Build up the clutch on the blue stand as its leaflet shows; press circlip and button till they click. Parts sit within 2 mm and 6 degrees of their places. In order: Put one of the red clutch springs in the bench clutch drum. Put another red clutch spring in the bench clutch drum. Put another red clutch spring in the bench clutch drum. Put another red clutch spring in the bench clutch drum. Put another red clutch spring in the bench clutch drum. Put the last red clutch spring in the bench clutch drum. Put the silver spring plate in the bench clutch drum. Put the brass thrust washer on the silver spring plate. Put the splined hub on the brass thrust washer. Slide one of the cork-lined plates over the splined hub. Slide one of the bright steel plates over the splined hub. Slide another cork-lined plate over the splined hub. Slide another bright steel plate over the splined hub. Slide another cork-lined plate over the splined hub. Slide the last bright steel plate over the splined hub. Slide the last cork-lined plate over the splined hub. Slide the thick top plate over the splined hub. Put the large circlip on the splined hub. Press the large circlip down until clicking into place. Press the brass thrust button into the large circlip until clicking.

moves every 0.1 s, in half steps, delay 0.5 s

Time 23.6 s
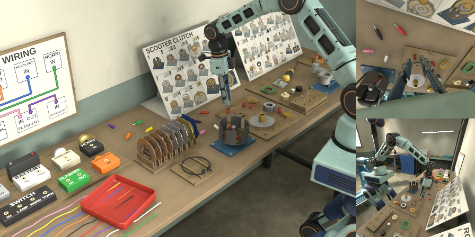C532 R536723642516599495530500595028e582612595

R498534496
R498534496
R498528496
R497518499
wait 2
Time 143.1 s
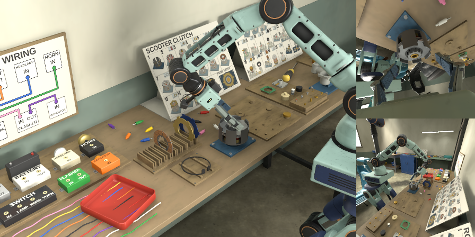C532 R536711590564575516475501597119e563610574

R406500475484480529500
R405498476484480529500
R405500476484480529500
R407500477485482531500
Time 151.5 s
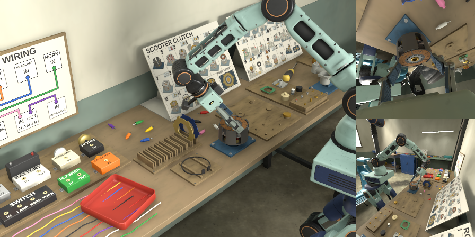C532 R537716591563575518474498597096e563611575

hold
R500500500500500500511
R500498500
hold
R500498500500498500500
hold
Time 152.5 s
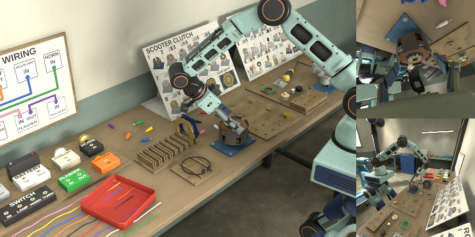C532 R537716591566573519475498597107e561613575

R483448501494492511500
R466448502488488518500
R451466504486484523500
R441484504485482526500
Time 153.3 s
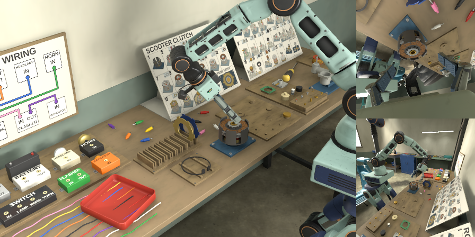C532 R532705591556581519466501594132e567605573

R437496501485482526500
R436500504485482526500
R438504503486482528500
R443508503485482526500
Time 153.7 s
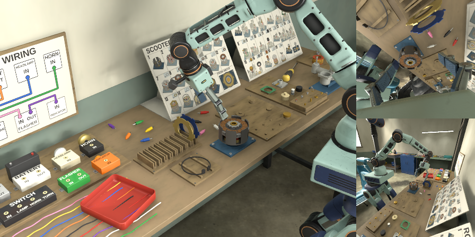C532 R518704592537592515453504588131e571603575

R457518501488484523500
R470530500490488517500
R485532500494494511500
R494524501496498506500
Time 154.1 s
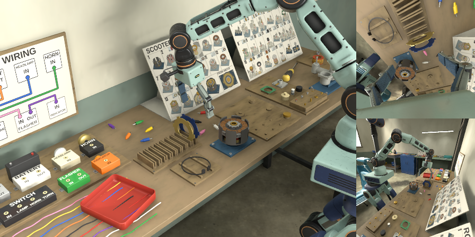C532 R504704592517598508440503580131e573604579

R500512500
R500504500501500502500
hold
hold
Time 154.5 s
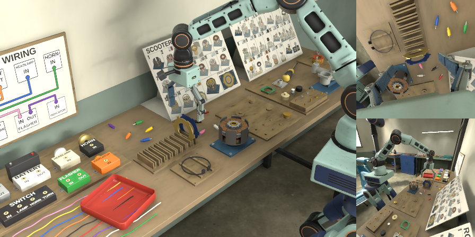C532 R496709592502600501432501573131e575606584

hold
hold
hold
R500518500500500500492
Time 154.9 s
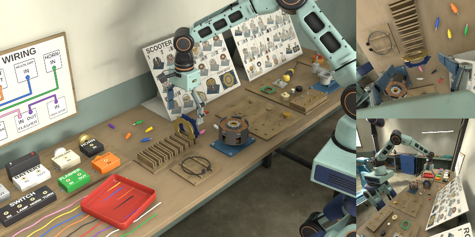C532 R495711592500600500431500573131e575607585

R501540502
R502552504
R499552503
R500542500
R500528500
R500512500
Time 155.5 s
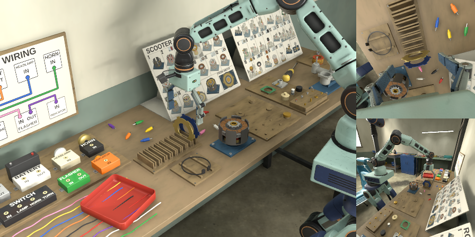C532 R495713592500600500432500573131e575608586

R500504500
hold
R500500500500500500481
R500498500
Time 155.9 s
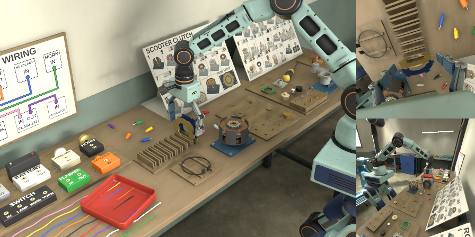C532 R495723593500600500431500573123e572612587

hold
hold
hold
hold
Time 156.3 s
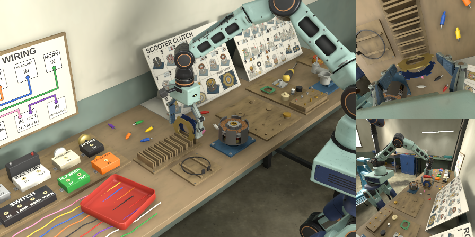C532 R495725593500600500432500573123e571613588

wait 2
R500480500
R500456500499500498500
R500424500501502497500e518476490
R503404501503504497500
R509394500502506495500
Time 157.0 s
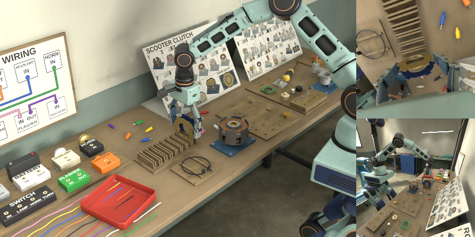C532 R495725593500600500431500573109e572613588

R520398500502508490500
R546432502508514483500
R574470500512520477500
R589496498513524475500
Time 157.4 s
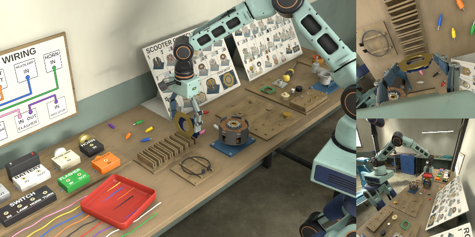C532 R495716593501600501432500573109e574609586

R591506499514526472500
R591510499514524472500
R591510499514524472500
R594510500514524472500e502494495
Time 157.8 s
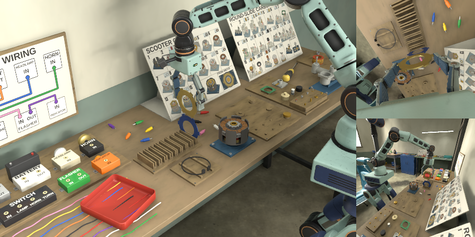C532 R501696593508600504437502578109e578601580

R591512499512524473500
R585520500513524475500
R574528499512520477500
R542544497506512484500
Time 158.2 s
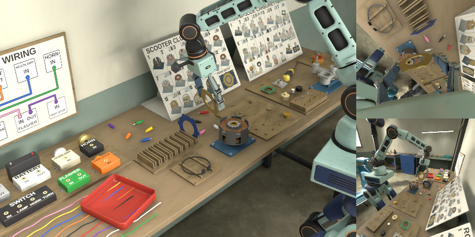C532 R520696593528595511453503588109e581596575

R507556497
R485554496
R476542495
R481530495
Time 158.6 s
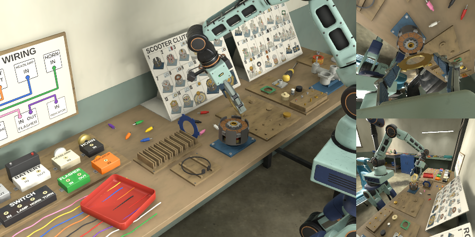C532 R540699593548587514471501596109e581595573

R487522495501500502500
R488506497
R486494497
R488490497
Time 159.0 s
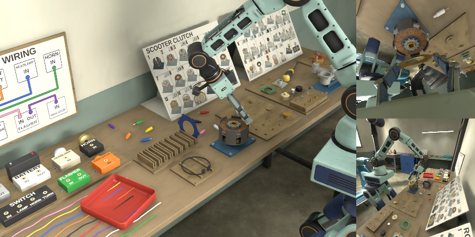C532 R544710592555583513476500597109e575600576

R492492497
R495496498
hold
hold
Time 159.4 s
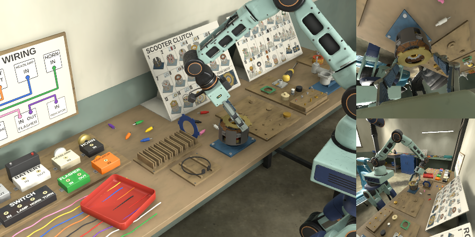C532 R540715591554583513476500597109e572604577

hold
hold
hold
hold
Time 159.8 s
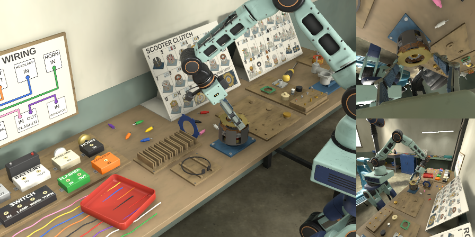C532 R538713591554583513476500597109e571604576

R500502500502500495500
R500502500502500490500
R500504500503500486500
R500504500504500485500
R500512500505500487500
R500518500503500492500
R500520500
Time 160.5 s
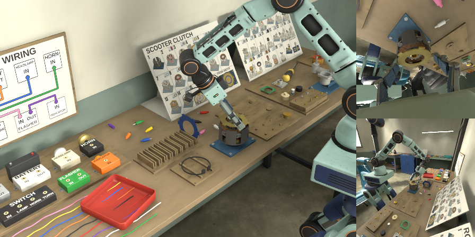C532 R538713591556582514476500597109e570605576

R500518500
R500512500
hold
hold
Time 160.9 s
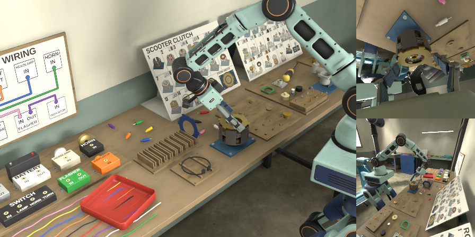C532 R538715591564575516476499597109e564610576

R500500500500500500510
R500498500500500500509
hold
R500498500
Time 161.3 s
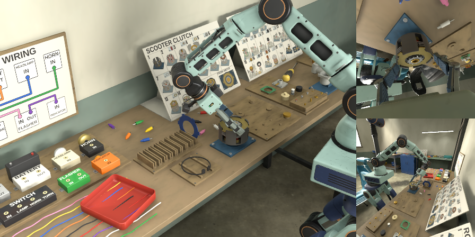C532 R538718591564575516477500597109e562613577

hold
hold
hold
hold
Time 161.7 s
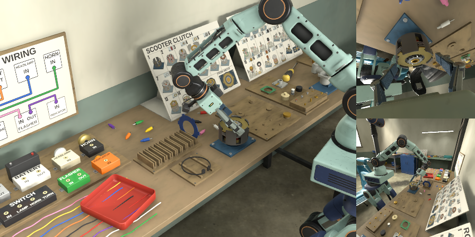C532 R538718591564575516477500597118e562613577

R500480500
R498460496500502500460e515484500
R490452482501514502460
R479454468501524502460
R470474456501532502460
R468496451502536504464
R466508447500536504500
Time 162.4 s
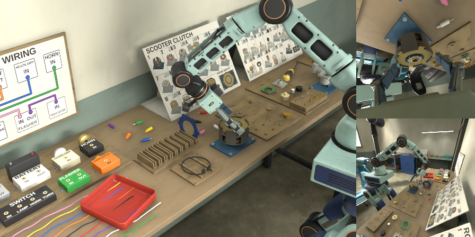C532 R538716591565575516477500597118e563612576

R468508446500536504500
R468508446500538504500
R466508447500538504500
R467506449500536504500
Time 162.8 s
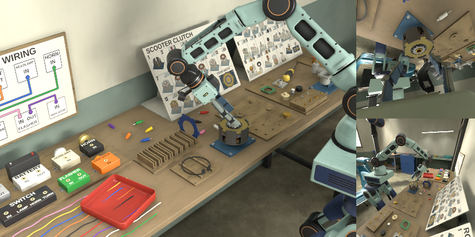C532 R534707585565576506492498600080e564610575

R467506449500536504500
R467508449500538504500
R467508449500538504500
R467508449502536504500
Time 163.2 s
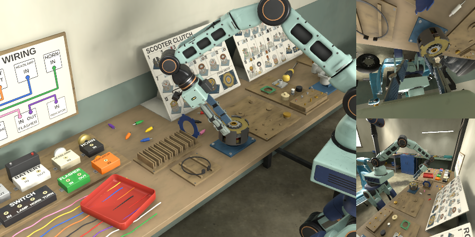C532 R527709573562578489520498598058e560613574

R468510451502534504500
R470518456500530504500
R477524467500524504500
R487526480500516504500
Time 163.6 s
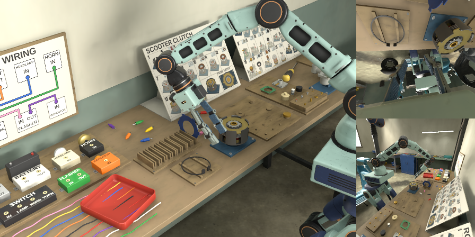C532 R520711561554580473547498588058e559615574

R494522492
R499514498
hold
hold
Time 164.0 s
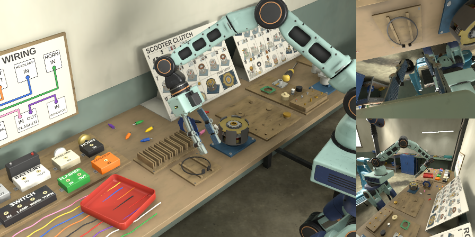C532 R513713551544581461567499574058e558614572

hold
hold
hold
hold
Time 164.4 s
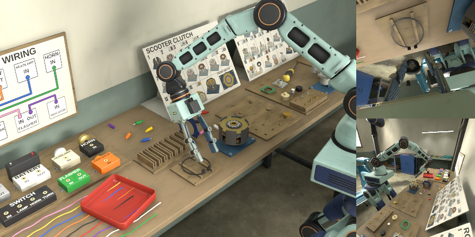C532 R511718548540582458572500569058e558616573

R499516498e495512509
R499534498
R501544497
R500544496
R501536497500500500500
R500524500
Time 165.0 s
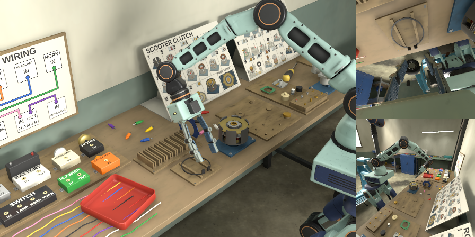C532 R511718548539582459572500569058e558615573

R500510500
hold
hold
R500500500500500500469
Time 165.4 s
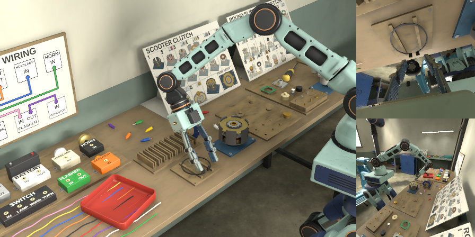C532 R511727547540582458572500569058e555620574

hold
hold
hold
hold
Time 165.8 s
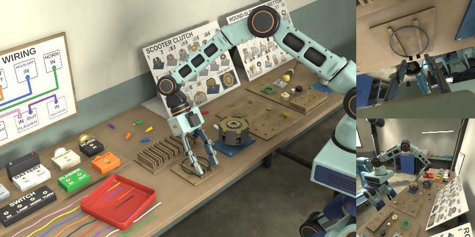C532 R511729547540582458572500569058e554622575

hold
hold
hold
R500480500
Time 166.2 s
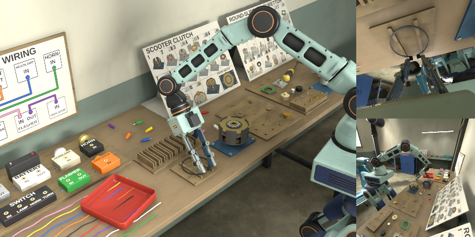C532 R511729547540582458572500569036e554622575

R500456500
R500428500
R502410504
R518412521
R539426540
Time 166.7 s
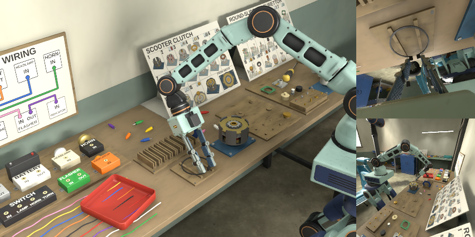C532 R511729547540582458572500569035e554622575

R559456560
R569484573
R573496577
R576498578e550480529
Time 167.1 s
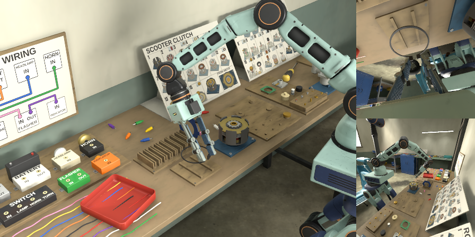C532 R511715547539582459572500569035e559614573

R575498576
R572498575
R560504563
R548510549
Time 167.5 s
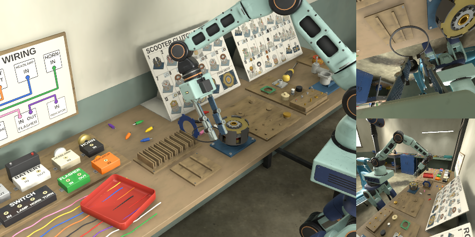C532 R522705559539582458573501569035e570604576

R525518528
R509520511502500499500
R503514503
hold
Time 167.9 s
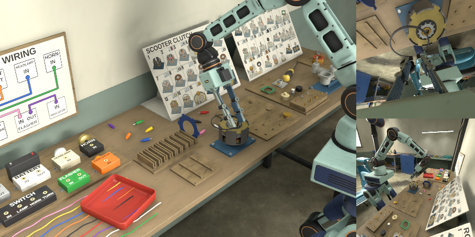C532 R539704576539582458573501569035e580600581

hold
hold
hold
hold
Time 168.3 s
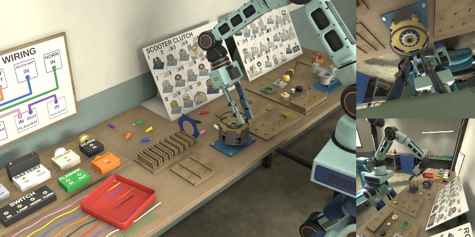C532 R545708583539582458573500569035e583600583

hold
R499510498501500502500
R499522498502500504500
R500524500
R498518501
R500508500
R500502500
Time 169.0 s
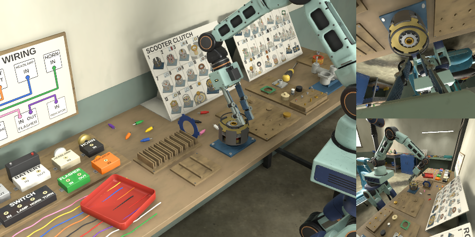C532 R545708583539582458573500569035e583600583

hold
hold
R500498500500500500540
R500496500500500500540
